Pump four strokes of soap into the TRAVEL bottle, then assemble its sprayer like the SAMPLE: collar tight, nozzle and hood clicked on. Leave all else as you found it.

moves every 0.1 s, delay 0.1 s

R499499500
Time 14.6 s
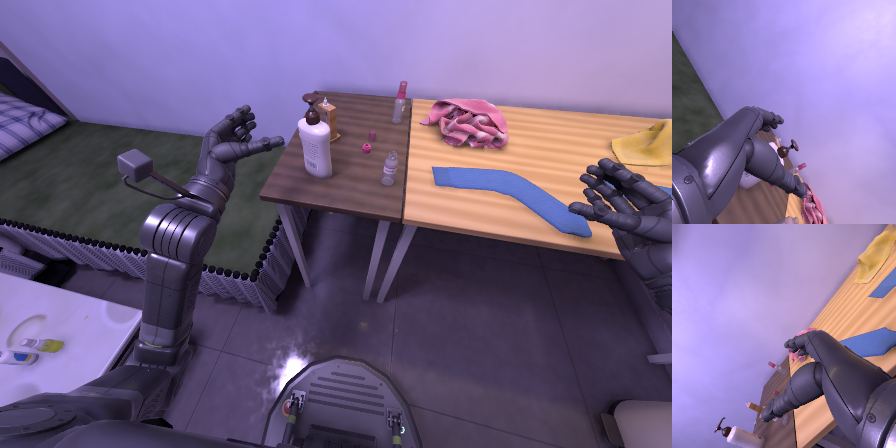C554 R592562309432490573573499568096t515488623i521606624m504606625r487607622l472604602e601612193 L465555345578488561562501421096t515512623i521394624m504394625r487393622l472396602e413622255

hold
R497497500500499503500 L499499500
R495495501501497507500 L499499500
R492492502501494511500e504498504
R488489502501492515500e507496505
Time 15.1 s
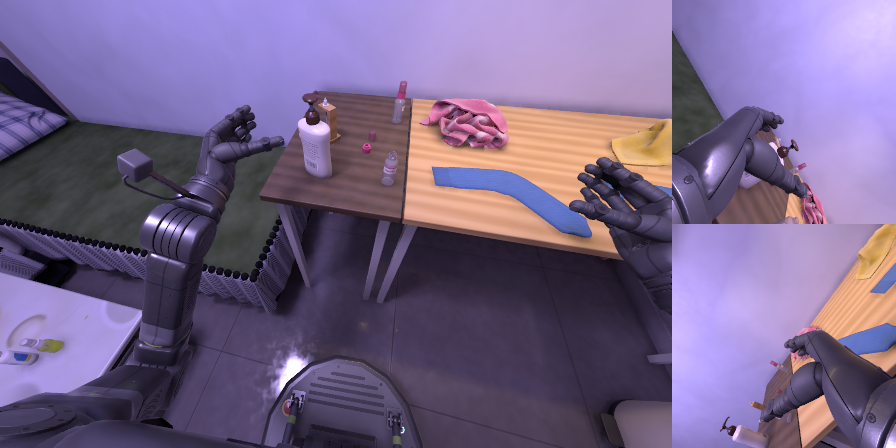C554 R590560310430482569570505572096t515488623i521606624m504606625r487607622l472604602e601612194 L465555345578488561562501421096t515512623i521394624m504394625r487393622l472396602e413622255

R486486502501490519500e507497507
R484484502500487523500e507498509
R483482503499485527500e507497511
R483480503498483531500e508496512
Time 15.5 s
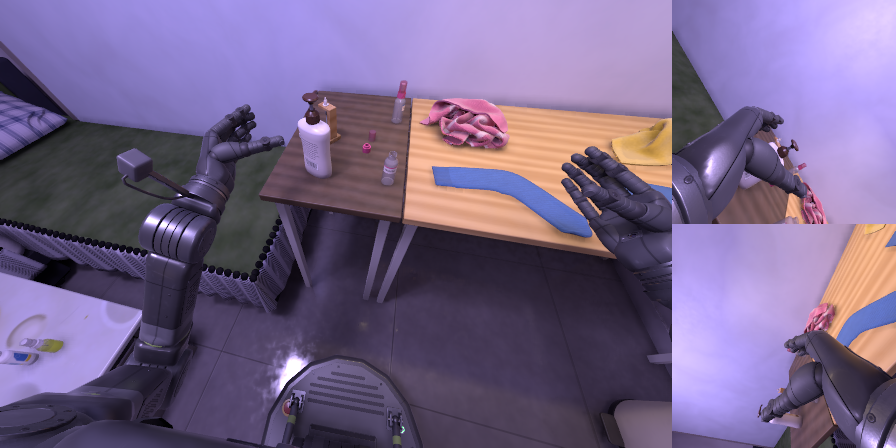C554 R584553310428461558553523581096t515488623i521606624m504606625r487607622l472604602e604611198 L465555344578488561562501421096t515512623i521394624m504394625r487393622l472396602e413622255

R483480502496481535500e510495512
R484480502493479538500e510495513
R485480504491477540500e511494515
R486481505488475542500e511492516
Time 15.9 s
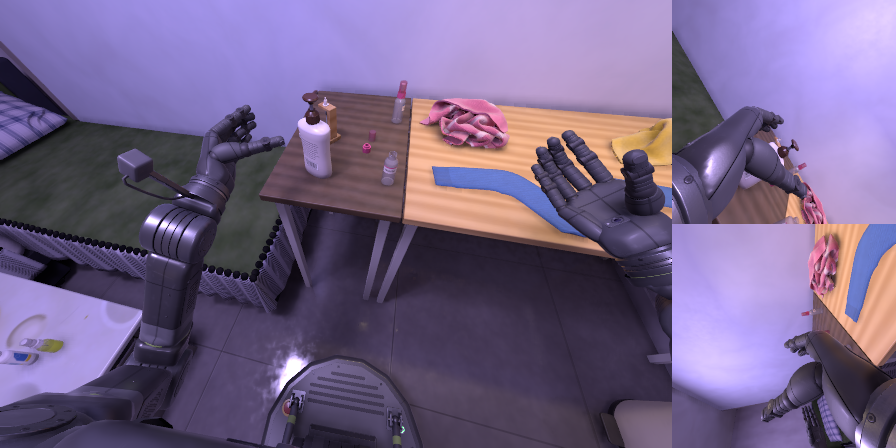C554 R578543311445428542507547588096t515488623i521606624m504606625r487607622l472604602e608608204 L465555344578488561562501421096t515512623i521394624m504394625r487393622l472396602e413622255

R487484506485473543500e511492516
R487486508482471544500e511491517
R488490510479470546500e511490517
R488494512475470547500
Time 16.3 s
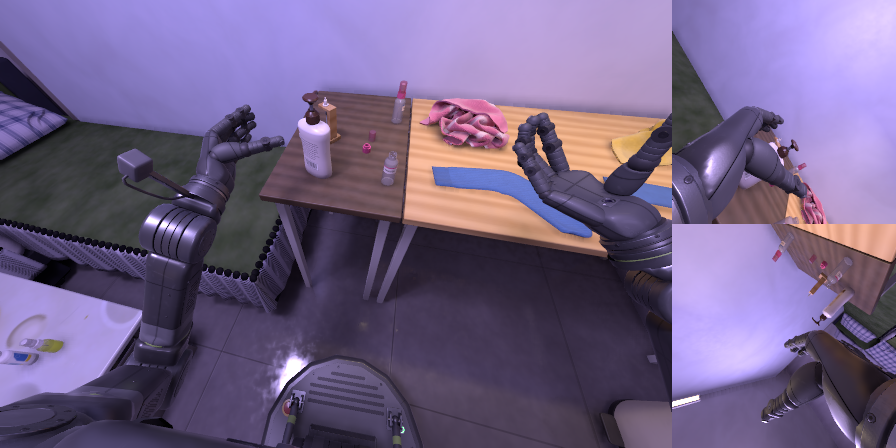C554 R573536315487414549432544559096t515488623i521606624m504606625r487607622l472604602e614604211 L465555345578488561562501421096t515512623i521394624m504394625r487393622l472396602e413622255

R487498514472469546500
R485502514470469546500
R484506514468470546500
R483510513465470546500
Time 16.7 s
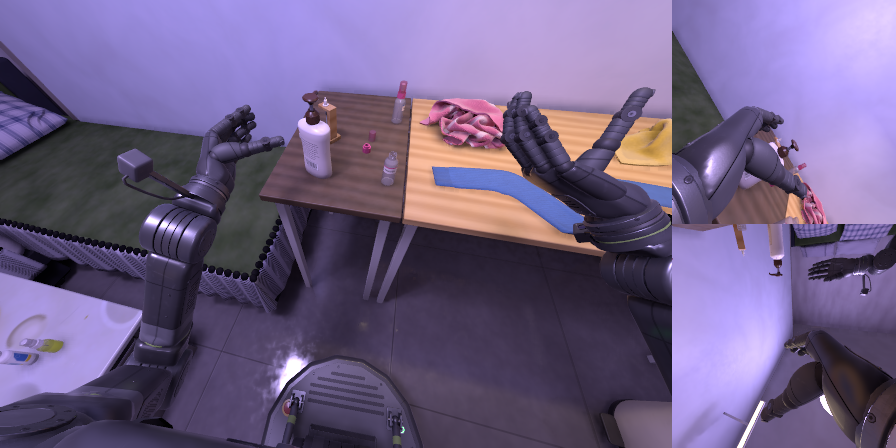C554 R569538322509439579401503513096t515488623i521606624m504606625r487607622l472604602e619598218 L465555344578488561562501421096t515512623i521394624m504394625r487393622l472396602e413622255

R483513512463472544500
R483515510461474544500
R483517508461476543500
R483518506460478542500
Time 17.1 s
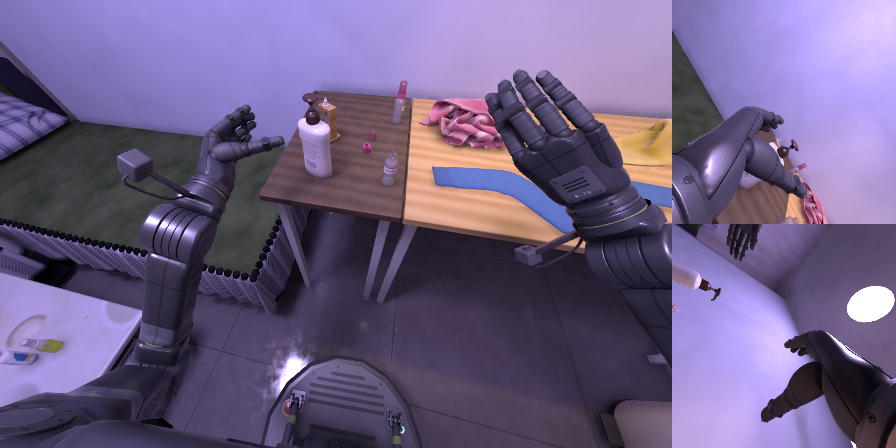C554 R560547328490501599428431494096t515488623i521606624m504606625r487607622l472604602e623591222 L465555344578488561562501421096t515512623i521394624m504394625r487393622l472396602e413622255

R484518503459481541500
R486517501460484539500
R488517500460487538500e508482504
R491516500461490536500e508482503
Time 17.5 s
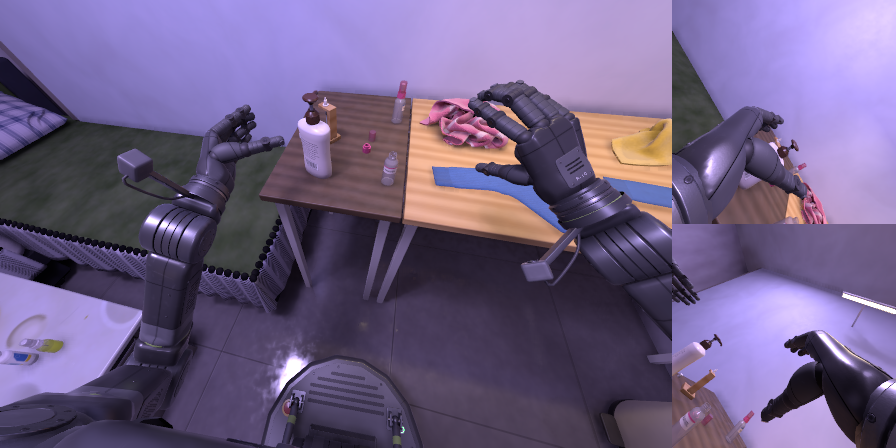C554 R553556329457537582471408527096t515488623i521606624m504606625r487607622l472604602e627584225 L465555344578488561562501421096t515512623i521394624m504394625r487393622l472396602e413622255

R493515499463493534500e507484502
R494515498465495531500e506485501
R496513497467497529500e505486501
R498512497469498526500e505487500
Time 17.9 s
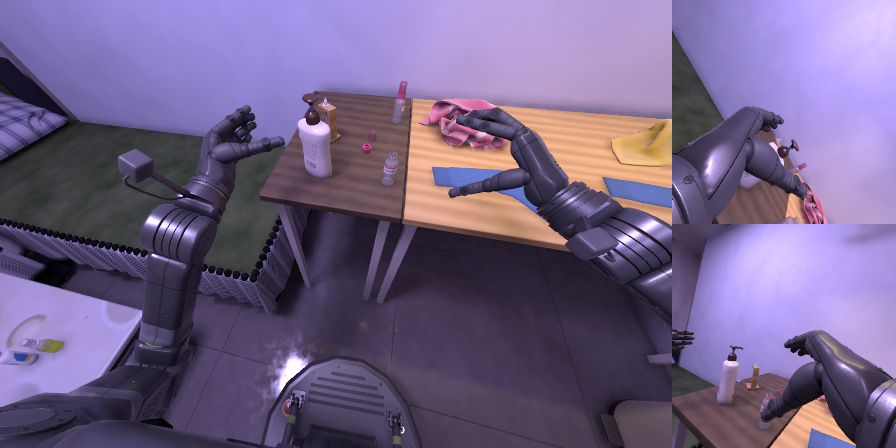C554 R549564328428545552510431572096t515488623i521606624m504606625r487607622l472604602e630578226 L465555345578488561562501421096t515512623i521394624m504394625r487393622l472396602e413623255

R499511498472500523500e504489500
R500509498475501521500e503490499
R500508497478501518500e503491499
R501506498482502514500e503492499
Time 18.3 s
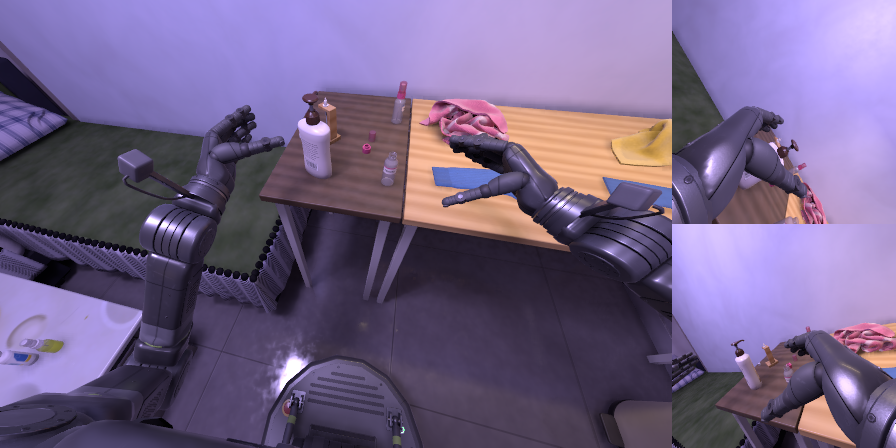C554 R549569326413534535527473592096t515488623i521606624m504606625r487607622l472604602e631573226 L465555345578488561562501421096t515512623i521394624m504394625r487393622l472396602e413623255

R501506499485502511500e502494500
R500504498489501509500e501496500
R500502498493501506500e501497499
R500500499496501503500
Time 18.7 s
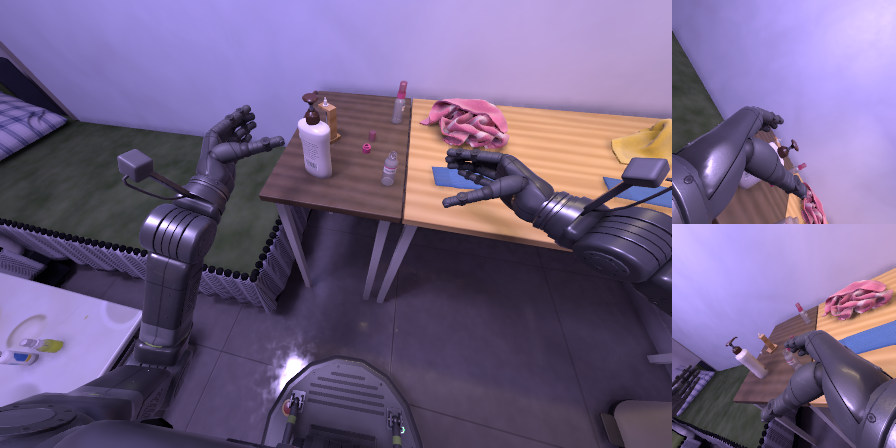C554 R549571325409526531532499595096t515488623i521606624m504606625r487607622l472604602e632571225 L465555344578488561562501421096t515512623i521394624m504394625r487393622l472396602e412622255

hold
hold
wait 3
R499498499
hold
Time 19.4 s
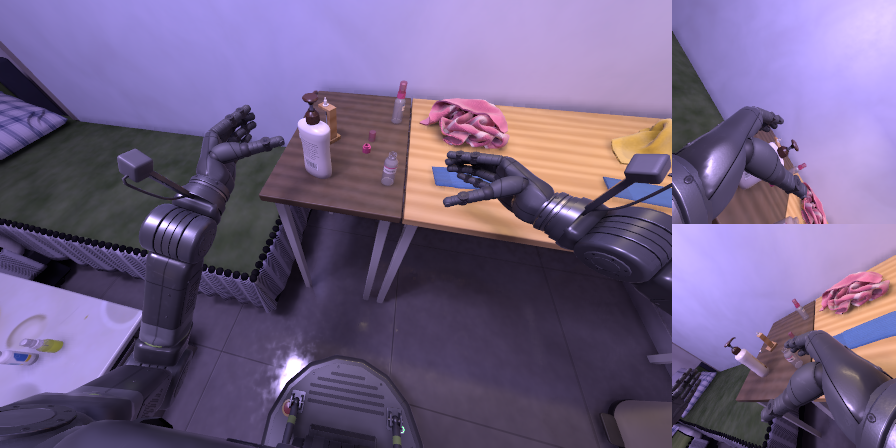C554 R549571325408526531532500595096t515488623i521606624m504606625r487607622l472604602e632571225 L465555345578488561562501421096t515512623i521394624m504394625r487393622l472396602e412622255

hold
R499499499 L484498504500502506500
L469496509500504512500
L460495510500505516500
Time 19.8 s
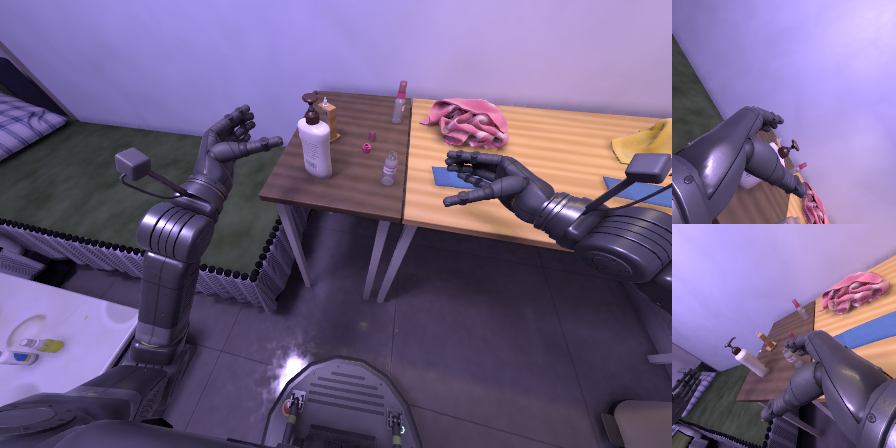C554 R549571325408526531532500595096t515488623i521606624m504606625r487607622l472604602e631571225 L460555346580493560560505420096t515512623i521394624m504394625r487393622l472396602e400616255

L459494509500505518500e430444488
L467494506500505518500e440441486
L475494502500506518500
L483495498500506518500
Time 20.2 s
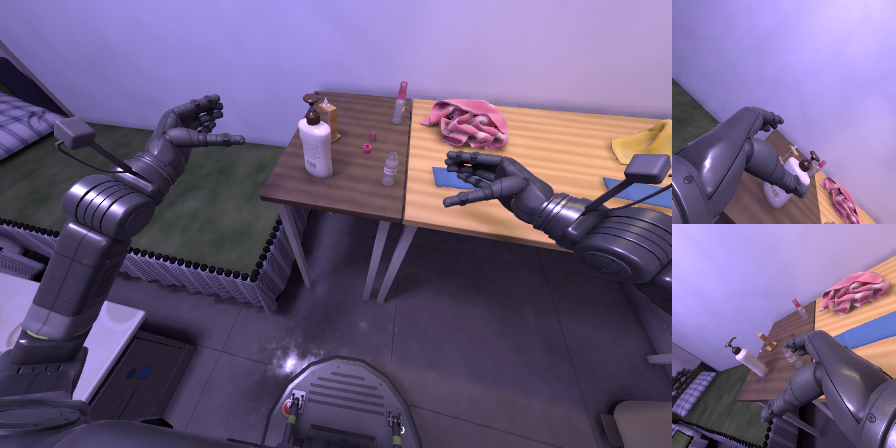C554 R549571325409526531532500595096t515488623i521606624m504606625r487607622l472604602e632571225 L444554350584518552548521415096t515512623i521394624m504394625r487393622l472396602e375591250

L488495495501505518500
L492496492500505518500
L496496490500506518500
L499496489500506518500
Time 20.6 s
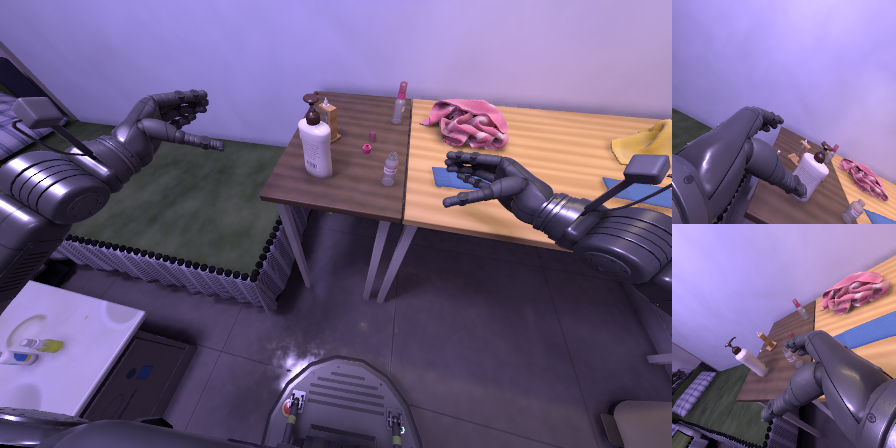C554 R549571325408526531532500595096t515488623i521606624m504606625r487607622l472604602e632571225 L440554347581538546535532412096t515512623i521394624m504394625r487393622l472396602e365571245

L501497489500506518500
L502497488500506518500
L503497487500505518500
L505496486500505518500
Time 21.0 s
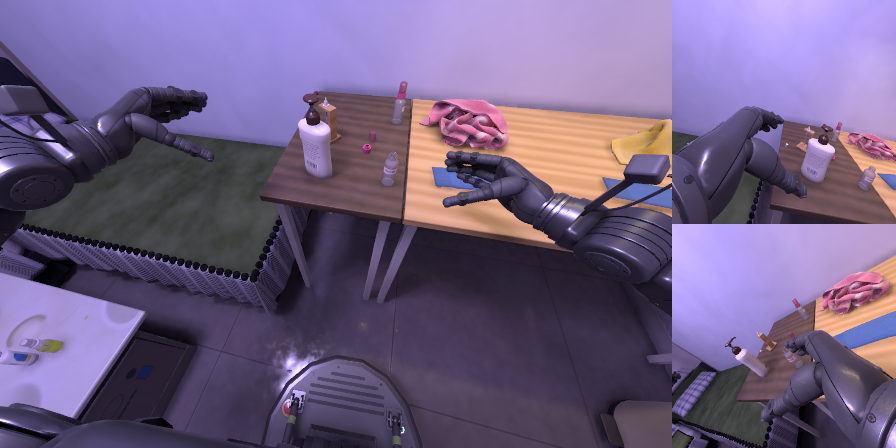C554 R549571325409526531532500595096t515488623i521606624m504606625r487607622l472604602e632571225 L440553342571558539517539410096t515512623i521394624m504394625r487393622l472396602e363564245

L507495486500506518500
L508493487500506518500
L509492487500506518500
L510490487500506518500
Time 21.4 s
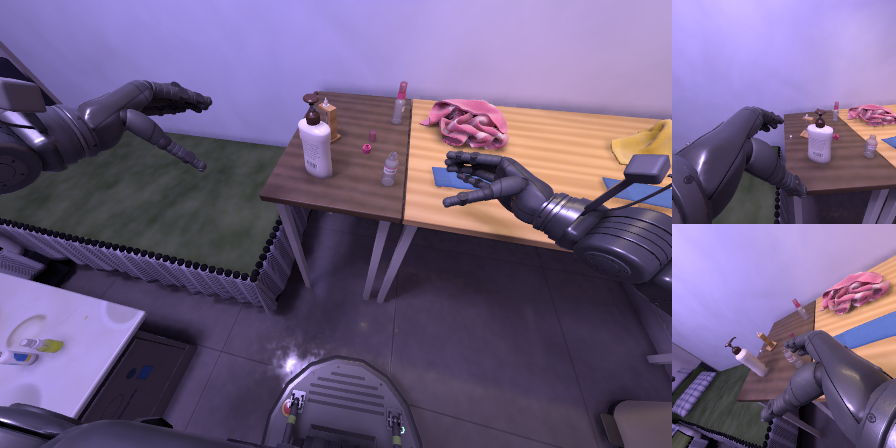C554 R549571325409526531532500595096t515488623i521606624m504606625r487607622l472604602e632571225 L443552335553578533496542409096t515512623i521394624m504394625r487393622l472396602e363556248

L512488487500506518500
L515484487500505518500
L519479487500505518500
L523473488500506517500
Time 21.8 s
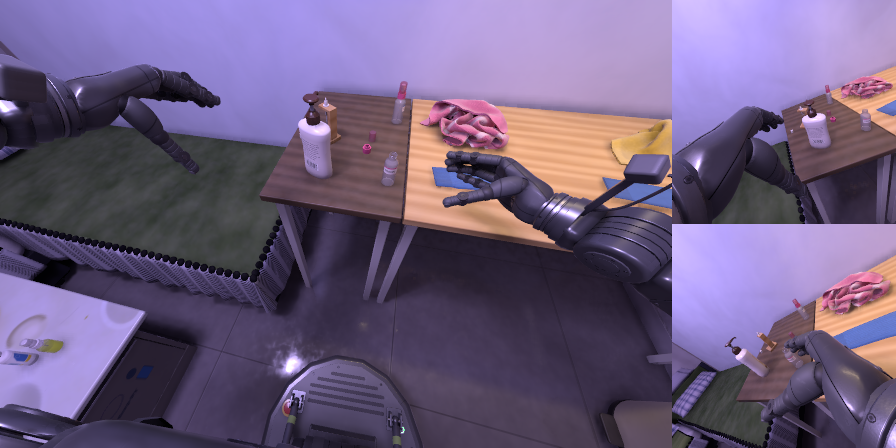C554 R549571325409526531532500595096t515488623i521606624m504606625r487607622l472604602e632571225 L448547330535589530479539410096t515512623i521394624m504394625r487393622l472396602e364537252

L526470489500506517500
L524473491500505515500e521447510
L519478492500504511500
L510488496500502506500
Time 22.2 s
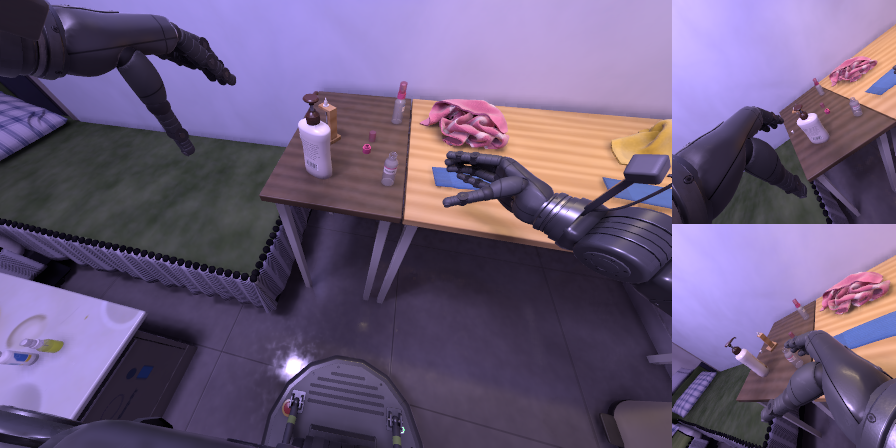C554 R549571325408526531532500595096t515488623i521606624m504606625r487607622l472604602e632571225 L457535325514595528462531413096t515512623i521394624m504394625r487393622l472396602e372515256

hold
L499499499
hold
hold
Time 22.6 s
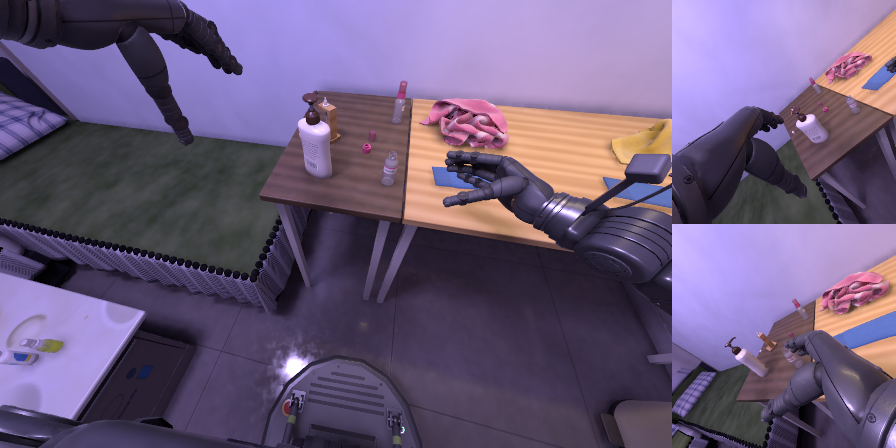C554 R549571325409526531532500595096t515488623i521606624m504606625r487607622l472604602e632571225 L458534325512595528462531413096t515512623i521394624m504394625r487393622l472396602e373513256

hold
hold
L500499499
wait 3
Li501500500r500508501l500501501
Li502500500m501500500r500538496l502520507
Li502500500m502500500r502563471l505552498
